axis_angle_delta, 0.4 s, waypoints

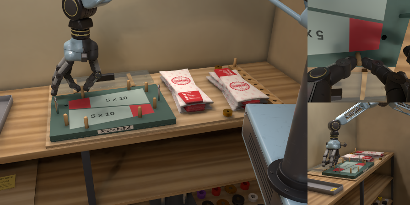R 585 699 77, -3 9 -100, -29 95 9, 5, tips 0 -15 175, 30 95 176, 0 14 177, -30 95 176. Camera -432 396 582, 87 4 -49, 4 -100 -1

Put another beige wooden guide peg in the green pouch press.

position: -0.1 -0.1 -1.3; rotation: -0.86 0.39 0.33 0.1; gripper: 0.0; thumb: 0.0 2.1 -1.0; index: 0.0 0.1 0.0; middle: 0.0 -3.2 -1.6; ring: 0.0 0.1 0.0
